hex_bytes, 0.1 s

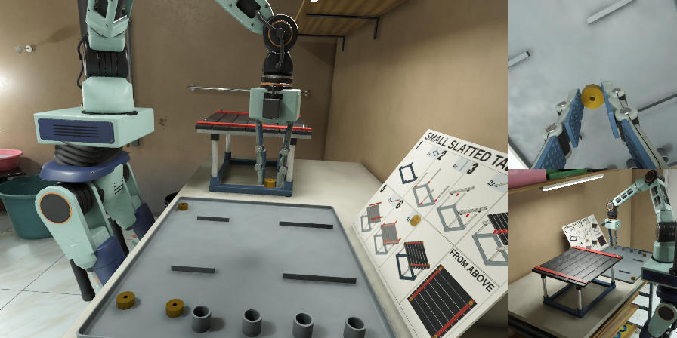R 47 201 644, 0 100 0, 97 0 -24, 26. Base. Camera 362, 1 28 96, 100 -5 0

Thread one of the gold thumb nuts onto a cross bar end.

94A85077F80D7F664EE1D800800800
